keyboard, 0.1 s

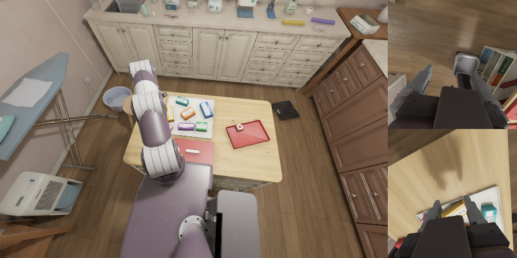R -245 792 625, -1 100 0, 33 0 94, 57. L -491 641 -308, 0 100 0, 12 0 99, 94. Base. Head -83 62. Camera 885, 0 88 47, 100 0 0

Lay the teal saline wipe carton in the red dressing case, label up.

R> d21 w11
